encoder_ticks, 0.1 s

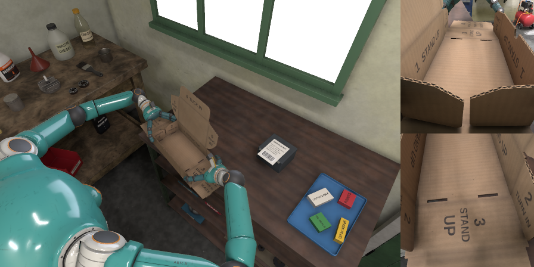R joints 68 79 -49 104 121 -46 38, 532 -168 863, 19 75 -63, 97 -26 -1, 126, tips 0 -80 142, 12 79 143, -12 79 143. L joints 77 49 -46 59 140 -78 -1, 585 94 866, -16 -94 -31, -98 17 -1, 126, tips 0 80 143, 12 -78 144, -12 -77 145. Torso joints 395. Base. Camera 111 -556 1735, 48 45 -75, 64 -76 -4
2827,2947,1492,3227,3426,1529,2478,126,0,-80,142,12,79,143,-12,79,143,2929,2606,1528,2719,3639,1163,2033,126,0,80,143,12,-78,144,-12,-77,145,395,0,0,2048

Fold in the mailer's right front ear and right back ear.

2827,2948,1494,3225,3429,1527,2476,126,0,-86,139,12,70,147,-12,72,147,2927,2598,1524,2708,3633,1161,2021,125,0,54,150,12,-59,150,-12,-55,152,394,0,0,2048
